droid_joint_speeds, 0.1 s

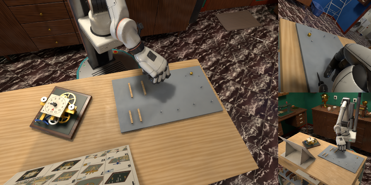R joints 9 4 131 59 32 -105, 560 35 24, 7 5 -100, 86 50 8, 8, tips 24 46 154, 25 88 157, 9 62 105, -14 57 93, -31 56 84. Torso joints 391. Base. Camera 870 -300 661, -38 30 -87, 55 83 5

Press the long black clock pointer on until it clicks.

[-0.01, 0.05, 0.02, 0.13, -0.04, -0.12, 0.97, 0.005, 0.020, 0.005, 0.005, -0.022, 0.001, 0.000, 0.000, 0.000, 0.000, 0.000, 0.000, 0.000, 0.000, 0.000, 0.000, 0.000, 0.000, 0.00]
